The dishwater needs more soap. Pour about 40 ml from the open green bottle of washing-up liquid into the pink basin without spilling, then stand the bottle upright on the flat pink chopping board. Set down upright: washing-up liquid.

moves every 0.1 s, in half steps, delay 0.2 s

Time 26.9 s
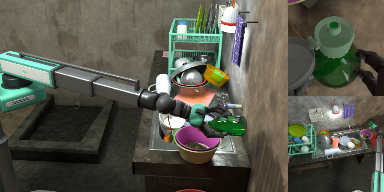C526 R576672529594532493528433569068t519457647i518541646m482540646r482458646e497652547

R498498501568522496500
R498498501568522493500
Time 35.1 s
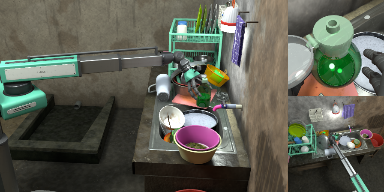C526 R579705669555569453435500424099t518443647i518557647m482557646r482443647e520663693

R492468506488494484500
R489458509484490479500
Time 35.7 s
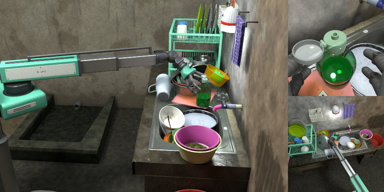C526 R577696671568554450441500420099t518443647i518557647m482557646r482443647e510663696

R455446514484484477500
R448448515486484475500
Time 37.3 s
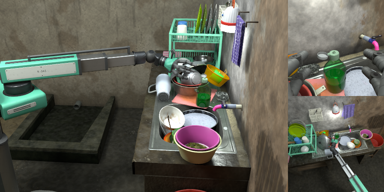C526 R560675676588521458457500410099t518443647i518557647m482557646r482443647e482663695

hold
hold
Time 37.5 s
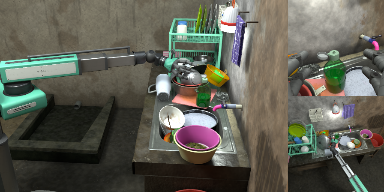C526 R560675676588521458457500410099t518443647i518557647m482557646r482443647e482663695

hold
hold
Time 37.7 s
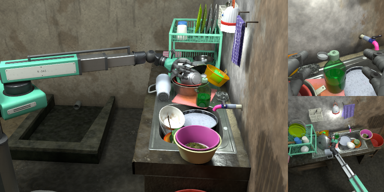C526 R560675676588521458457500410099t518443647i518557647m482557646r482443647e482663695

hold
hold
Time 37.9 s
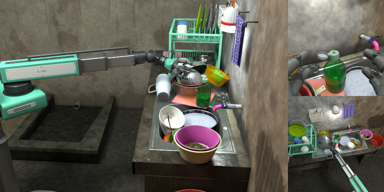C526 R560675676588521458457500410099t518443647i518557647m482557646r482443647e482663695

hold
hold
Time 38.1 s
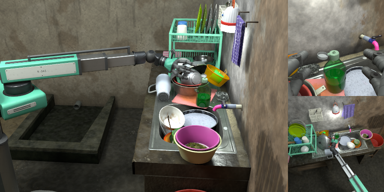C526 R560675676588521458457500410099t518443647i518557647m482557646r482443647e482663695

hold
hold
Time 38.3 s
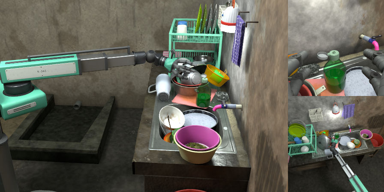C526 R560675676588521458457500410099t518443647i518557647m482557646r482443647e482663695

done
